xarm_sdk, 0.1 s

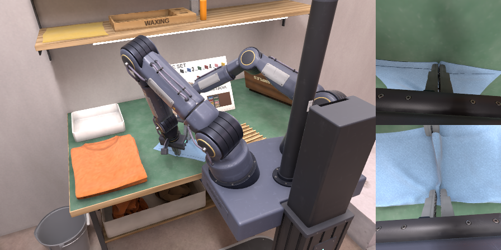R 490 150 836, -25 23 -94, 67 74 0, 8. L 400 231 836, 26 -24 -94, 68 73 0, 2. Base. Camera -533 509 1614, 79 -28 -55, -36 -93 -4
right.set_servo_cartesian([489.8, 150.3, 836.4, -179.8, -20.0, 137.5])
right.set_gripper_position(59)
left.set_servo_cartesian([400.0, 231.1, 836.1, 179.8, 20.3, 136.8])
left.set_gripper_position(13)
base.move(0.0, 0.0, 0.0)

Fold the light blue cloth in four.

right.set_servo_cartesian([490.8, 151.2, 833.6, -180.2, -19.9, 137.6])
right.set_gripper_position(46)
left.set_servo_cartesian([401.3, 233.1, 834.4, 179.4, 20.2, 136.8])
left.set_gripper_position(0)
base.move(0.1, 0.0, 0.0)
